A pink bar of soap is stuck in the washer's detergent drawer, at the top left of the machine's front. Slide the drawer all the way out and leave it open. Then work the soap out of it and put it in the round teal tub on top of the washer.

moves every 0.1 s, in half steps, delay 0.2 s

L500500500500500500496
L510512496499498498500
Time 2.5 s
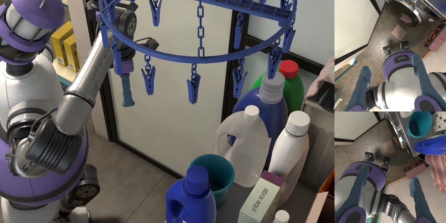C549 R470728470500600500517500401100e439696399 L452734526500600500517500402100e419693597

L523528492496496498488
L541548486492496495500
L555566482490494495491e530520502
L563576479486490492500e533524503
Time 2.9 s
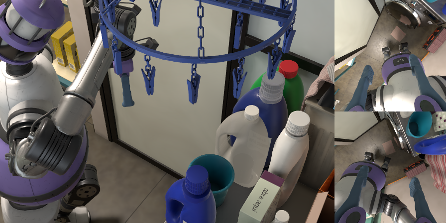C549 R470728470500600500517500401100e439696399 L456738525501600498519498402088e420694597

L565582480485488491490e533528507
L567584483482488490500e534532509
L569584485481488489491e532534513
L568584488480486487500e530536514
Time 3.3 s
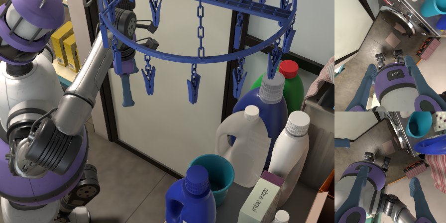C549 R470728470500600501517500401100e439696399 L470756520507599488526486404069e427700598

L566586489478486488490e530536514
L566586491478486488500
L567586493477486486491
L566586496477484486500
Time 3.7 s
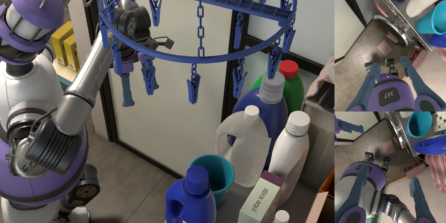C549 R470728470500600500517500401100e439696399 L485775518517595474533470411050e435708600

L565586499477484486490
L564586500476484485500e526536500
L565586501476482485492
L564586504476482485500
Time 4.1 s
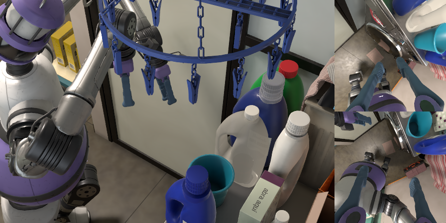C549 R470728470500600500517500401100e439696399 L499794517530587462539452422032e442718602

L565586506474482486500e533568503
L565586509474482486500e532604525
L563588510474482486500e525636539
L563586510473482484500e511660543
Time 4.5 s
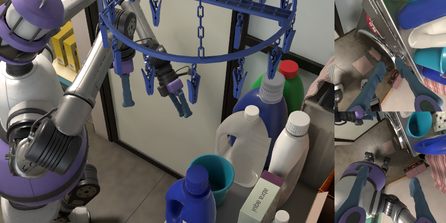C549 R470728470500600501517501401100e439696399 L513813517544575451543435437024e449728601

Re499502503 L564586514473482484500e494678539
L563584517476482485500e480676525
L560580519476480485500e467672507
L550566518480482487500e461650494
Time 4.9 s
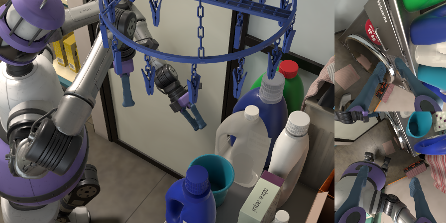C549 R470728470500600501517501401100e439696399 L526832519558560444541420457024e452761608

L537550517485488491500e465614487
L524530511491492494500e476568489
Le488530496
L504500502499498498500
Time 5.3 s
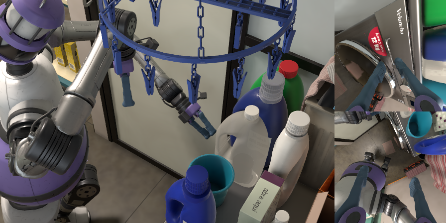C549 R470728470500600500517500401100e439696399 L535846522567548443539412472024e446791607

hold
hold
hold
L511508491500500500495
L523514481500500500493
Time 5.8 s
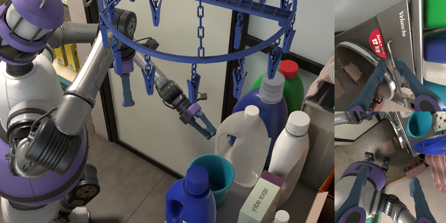C549 R470728470500600500517500401100e439696399 L536846522569546444538411473024e444795607

L528516477e514514463
L525516479
L521516482
L520512483
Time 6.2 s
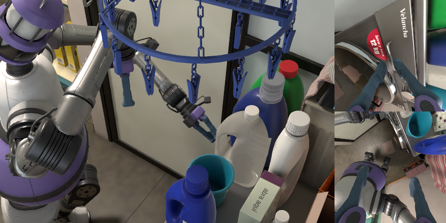C549 R470728470500600500517500401100e439696399 L540849519569546444538411473017e447796601

L518512484
L517512486
L512506492
hold
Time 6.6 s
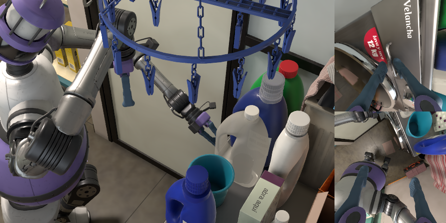C549 R470728470500600500517500401100e439696399 L545852515569546444538411473017e450796594

hold
L500500500500500500483
hold
hold
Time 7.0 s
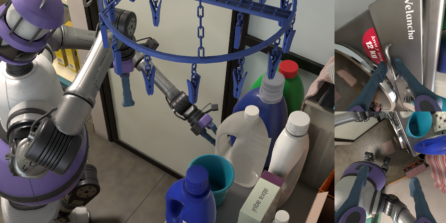C549 R470728470500600500517500401100e439696399 L546853514569546444538411473017e451795592

hold
L497504502
hold
L495504503
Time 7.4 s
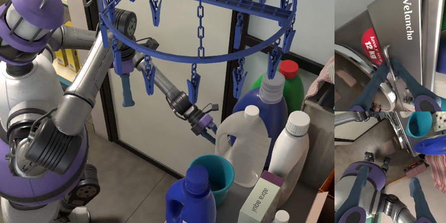C549 R470728470500600500517500401100e439696399 L547852514569546444538411473006e451795592

L483504511
L468504520
L459504529
L454504532
L444504538
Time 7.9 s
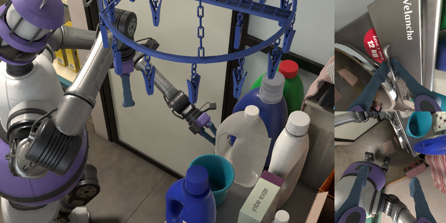C549 R470728470500600501517501401100e439696399 L543852516569546444538411473006e449798596

L435504544e436534560
L430504547
L430504547
L437504543e435520546
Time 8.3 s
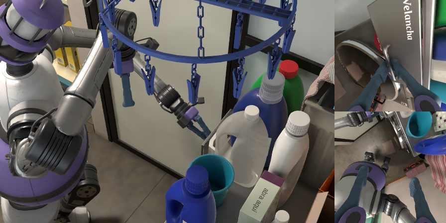C549 R470728470500600501517501401100e439696399 L532852524569546444538411474006e438804607

L443504537e437522535
L454504529
L466504521
L473504517
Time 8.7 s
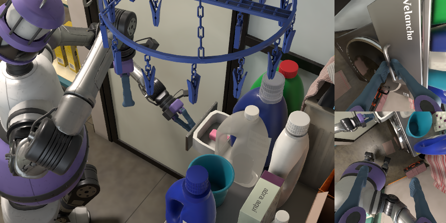C549 R470728470500600501517501401100e439696399 L519852533569546444538411474006e423809617

L475504513
L484504508
hold
hold
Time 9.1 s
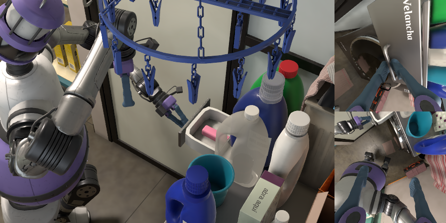C549 R470728470500600501517501401100e439696399 L514852537569546444537411474006e418809621

R515508512501504497500 L487504506501500502511
R536518527501508497493 L485502507501500502514
R555528541501510497500 L476496515
R570538550501512494487e533496548 L475486523500500500509
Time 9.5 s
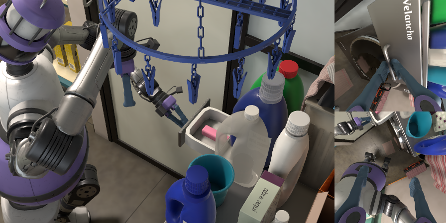C549 R471729470501600501516501401100e440696400 L514852537569546444537411474007e418809621

R575548554502516492500e534496554 L463490531e459492529
R573552558502516492494e538502556 L450496537500500500511e445494533
R568556561502516492500e540506560 L446510539e442496528
R565560561502518492495e539508561 L453524535500502500505e445502518
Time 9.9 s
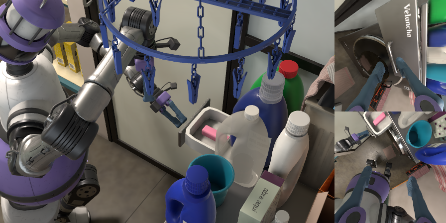C549 R485737481504600501506501400087e447695410 L507851542569546444538411474029e411808626

R562566560502518492500e535512563 L464526525
R558568561502516492494e534516564 L476518518
R555572560502516492500e535520566 L488510510
R549574559500518493494e533522567
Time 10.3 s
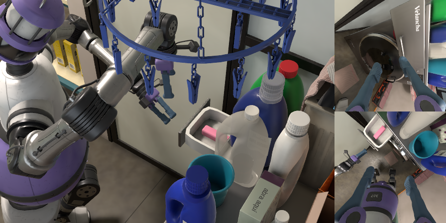C549 R500750494509600501493501400076e456697424 L497854549569547444538412473045e400808631

R545578556500518493500e531526568
R544582557501518490494
R540586555501520490500
R533588552499520491493
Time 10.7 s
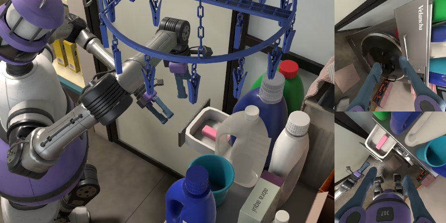C549 R511766507514599499480502402064e463702439 L495856551569546444538411473045e398807631

R530590547499518491500
R528592544499518491500e528558556
R526596540499520491500e533570548
R525598536499520491500e529576546
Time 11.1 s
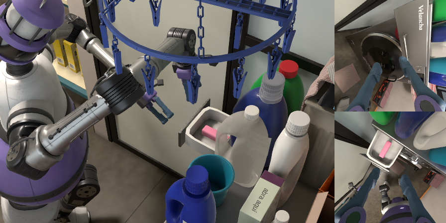C549 R518786519520598495467502406051e469712454 L495856551569546444538411473045e398807631

R522600531499520491500e527584539
R521600525499520491500e529594531
R520598516497518492500e523594525
R518592510498514494500e515584524
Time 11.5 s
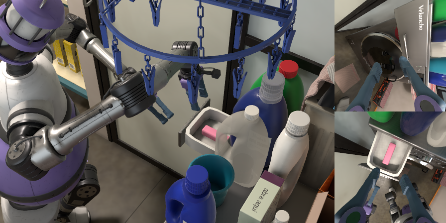C549 R524807527524597491453503412051e475729464 L495856551569546444538412473045e398808631

R513572506500508496500e508562516
R507548503500504496500e505544508
R503524501e504526500
R502508499e502506499
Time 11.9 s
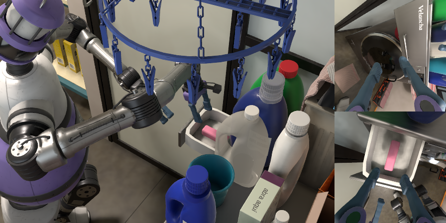C549 R527827529527595486444504417051e479747469 L495856551569546444538412473045e398807631

hold
hold
R505518497500502500500
R512538490500504500500
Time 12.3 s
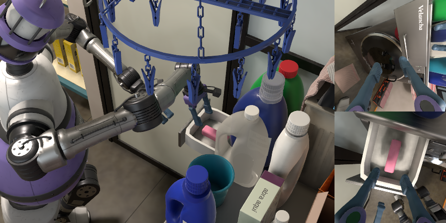C549 R528830529528595486443505418051e479750469 L495856551569546444538412473045e398807631

R514546489
R515544490500502500500e502538499
R513542491e505544497
R512540492e501540502
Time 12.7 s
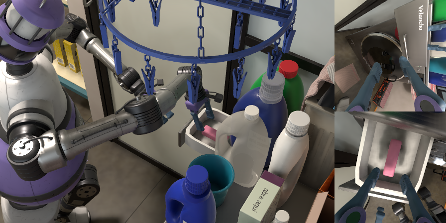C549 R530836528528595485442504419051e480755470 L495856551569546444538412473045e398807631

R511536495
R510530496
R505520497
hold
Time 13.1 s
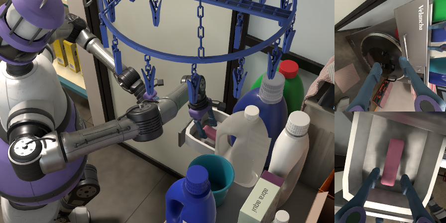C549 R533845526527595485441504419051e480763470 L495856551569546444538411473045e398807631

hold
R498498501500500500469
hold
R500500500
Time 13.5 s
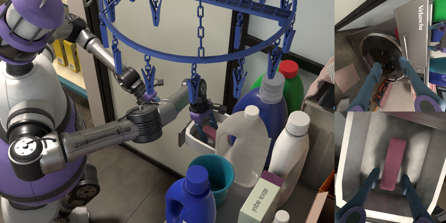C549 R533848526528595485441504419051e479765471 L495856551569546444538411473045e398807631

hold
R498498501
R485490510
R474478519
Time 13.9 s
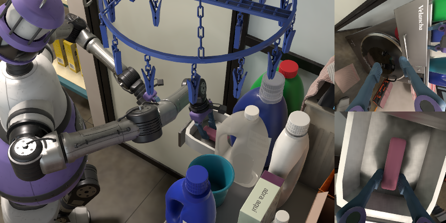C549 R533848526528595485441504419033e479765471 L495856551569546444538411473045e398807631

R477456517
R488436510
R495422503
R498420501
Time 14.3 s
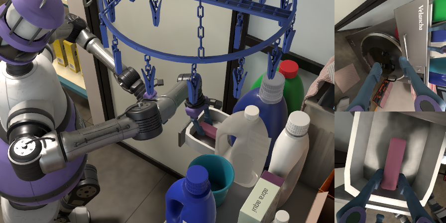C549 R529843529528595485441505419033e479761471 L495856551569546444538411473045e398807631

R500434500
R500454500
R500476500
hold
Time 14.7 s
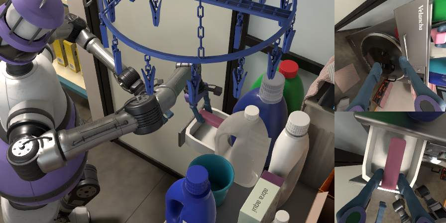C549 R529826529528595485441505419033e480751468 L495856551569546444538411473045e398807631

hold
R500500500
hold
R497494499501506502500
R493482500505518504500
R487468499509532506500
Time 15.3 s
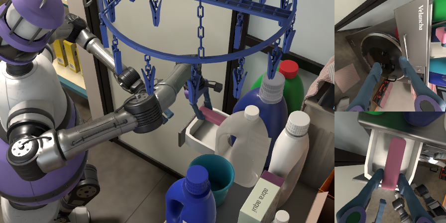C549 R529823529527595485441504419033e480749468 L495856551569546444538411473045e398807631

R482458495511544510500
R481450489514552510500
R478448481515554509500
R475446471515556509500
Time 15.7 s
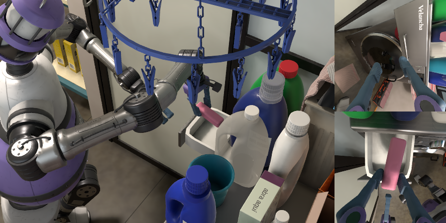C549 R526817529519597486424505435033e480747467 L495856551569546444538411473045e398807631

R475448464517556508500
R478448457518556505500
R478448450518556503500e498454416
R479450445519556500500
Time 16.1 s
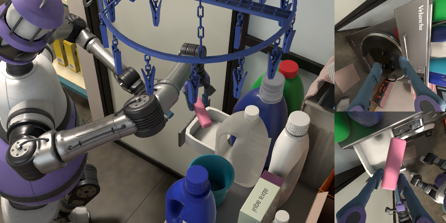C549 R521806523508599493404506473033e482739455 L495856551569546444538411473045e398807631

R480452439519556500500
R484452434518558498500
R486454430518558495500
R490458425517556494500
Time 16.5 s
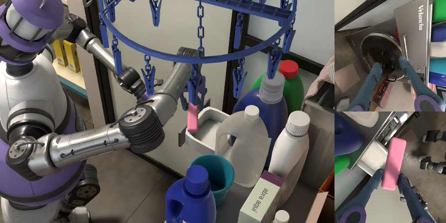C549 R516795511507600504402506516033e481730435 L495856551569546444538411473045e398807631

R494460423516556492500
R500462422512556490500e457470418
R503464420511556488500e453472426
R509468418510556486500
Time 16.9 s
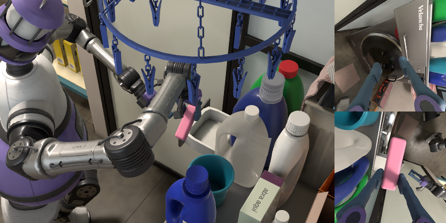C549 R514785494516598513418506557033e474723414 L495856551569546444538411473045e398807631

R517472418509558485500
R524476418509558485500
R528480421508556483500
R535484421504556481500e471490473
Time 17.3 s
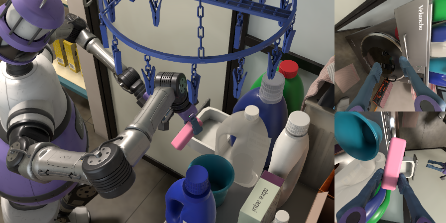C549 R516778476532594512451506587033e464719398 L495856550569546444538411473045e398807631

R542488424502558480500
R549490428500556481500
R555496434499552484500e509508504
R549498447498544485500e517514508
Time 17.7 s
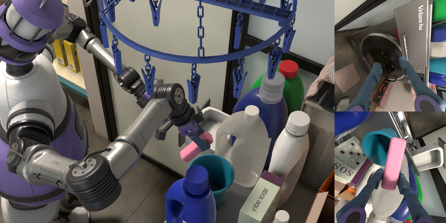C549 R524774459548588499493505600033e457718391 L495856551569546444538411473045e398807631

R537502462497534488500
R524500478497520492500
R509500492499508498500
R502500499500502500500
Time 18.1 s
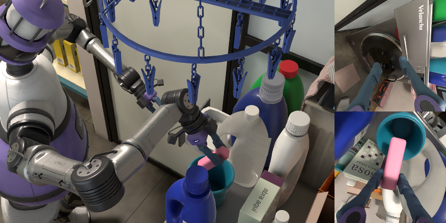C549 R534774447553582480527505596033e460720392 L495856550569547444538412473045e398807631

hold
hold
hold
R497518507
R495538510
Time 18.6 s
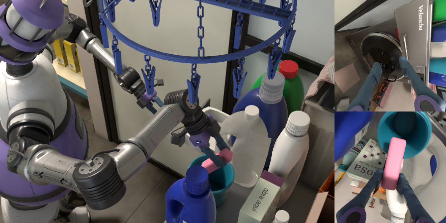C549 R536774446554581478531505595033e460720393 L495856551569546444538411473045e398807631

R496554509
R497564507501500502500e519530500
R498572504e523544495
R500576500
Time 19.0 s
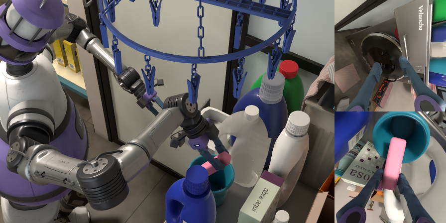C549 R535782447553582478531505595033e462722394 L495856551569546444538411473045e398807631

R500572500
R500566500
R500552500
R500538500e510530496
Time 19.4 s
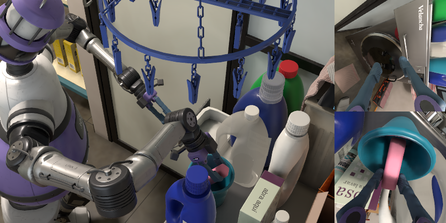C549 R535798448553582478531505595033e467730393 L495856551569547444538412473045e398807631

R498528501e507530493
R499524498
hold
R498502501
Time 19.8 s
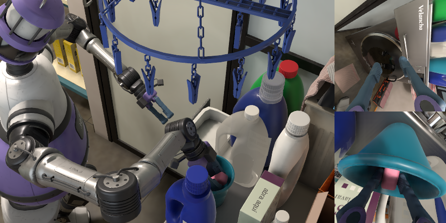C549 R535808448553582478531505595033e469737393 L495856551569546444538412473045e398807631

R498500501
hold
R500500500500500500514
hold
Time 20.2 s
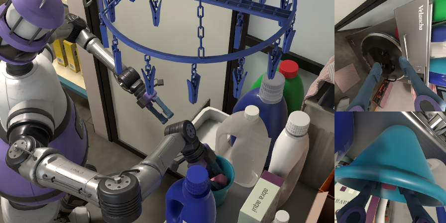C549 R535809448553582478531505595033e470738393 L495856551569546444538411473045e398807631

hold
hold
R500498500
R494482502
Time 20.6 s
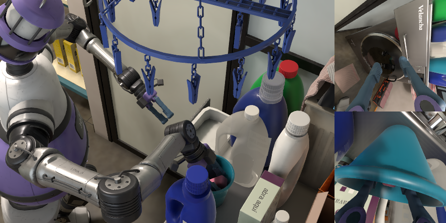C549 R535809448553582478531505595047e470738393 L495856551569546444538411473045e398807631

R486460504
R477438508
R469426510500500500505
R459422521e481460500
